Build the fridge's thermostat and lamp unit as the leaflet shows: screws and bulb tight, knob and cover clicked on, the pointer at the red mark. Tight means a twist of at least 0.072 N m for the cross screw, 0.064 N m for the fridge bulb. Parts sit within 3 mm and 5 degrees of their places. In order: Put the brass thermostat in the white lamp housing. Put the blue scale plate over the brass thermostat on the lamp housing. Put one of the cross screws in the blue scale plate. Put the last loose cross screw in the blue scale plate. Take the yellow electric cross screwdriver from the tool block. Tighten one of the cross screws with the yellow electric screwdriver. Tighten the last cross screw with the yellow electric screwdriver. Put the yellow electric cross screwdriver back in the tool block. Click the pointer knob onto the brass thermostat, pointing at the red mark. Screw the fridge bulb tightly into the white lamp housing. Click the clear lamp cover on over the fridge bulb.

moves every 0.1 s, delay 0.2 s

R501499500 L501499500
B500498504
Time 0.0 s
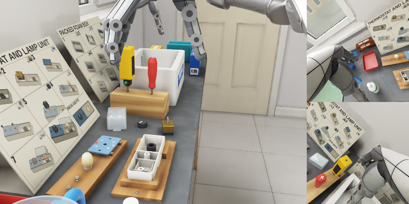C522 R490540513500600500400500490104t509490633i525612635m507613635r489613631e569513580 L498522360500600500600500510104t509510633i525388635m506387635r489387631e562534313

B501492515
B503485531
B504478546
B505471557
B507466566
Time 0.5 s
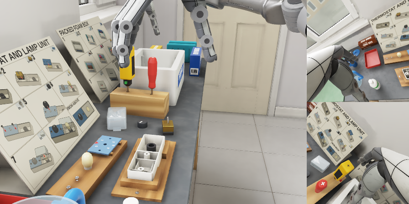C522 R483540506500600500402500482104t509490633i525612635m507613635r489613631e556513579 L504522354500600500598500518104t509510633i525388635m506387635r489387631e571534312

B508464573
B508463576
B507464575
B507466569
B506470561
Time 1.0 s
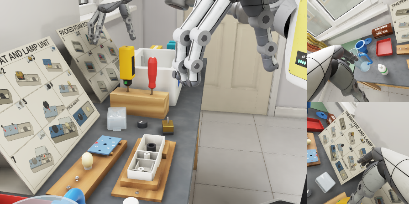C522 R465540480500600500409500458104t509490633i525612635m507613635r489613631e518513569 L524522338500600500591500542104t509510633i525388635m506387635r489387631e600534315

B505475550
B503483535
B502490520
R503498499
hold
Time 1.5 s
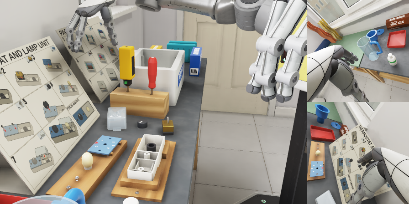C522 R457540462500600500417500444104t509490633i525612635m507613635r489613631e496513558 L538522331500600500583500556104t509510633i525388635m506387635r489387631e617534320

hold
hold
hold
Rm500499500
Ri497500500m499484499r500491501
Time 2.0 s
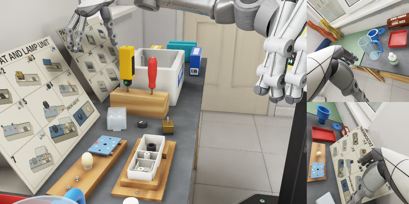C522 R458540462500600500417500444104t509490633i525612635m507613635r489613631e495513558 L538522331500600500583500556104t509510633i525388635m506387635r489387631e617534320

Ri494500500m498457486r499460495
Ri493500499m500442461r500434467
Ri495500499m501456450r500446446
Rm502481463r502475453
Rr501497474
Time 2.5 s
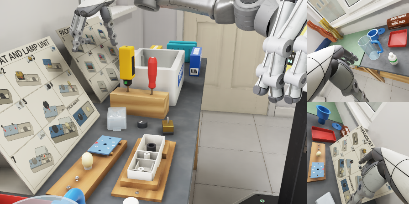C522 R458540462500600500417500444075t509490633i518612634m506551597r488546599e495513558 L538522331500600500583500556104t509510633i525388635m506387635r489387631e617534320

Rm500499495
Rr500500496
Rr500500498
hold
hold
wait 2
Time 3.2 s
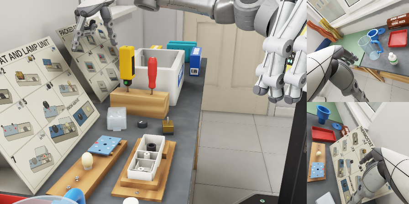C522 R458540462500600500417500444073t509490633i517612634m506547580r489543571e495513558 L538522331500600500583500556104t509510633i525388635m506387635r489387631e617534320

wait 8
R508504500500503500500t501505501i500492502
R515511500500506501500t501508501i499488502
R524518499500509501500t502510500i500487501
R532524498500512501500t502510500i500489500
R538530498500515501500t502510500i500490500
R541533498500517501500t502510500i500490500
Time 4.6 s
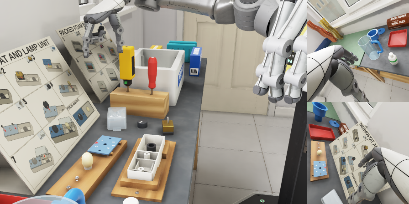C522 R466547461499600500411499455054t511502634i517597636m506547580r489543571e495514559 L538522331500600500583500556104t509510633i525388635m506387635r489387631e617534320

R542534498500517501500t502510500i500489500
R543534498500517501500t502510500i500489500
R543534498500517501500t502510500i500489500e484521464
R543534497501517501500t502509500i500489500e481511457
R542534497501517501500t501508500i499494500e483504448
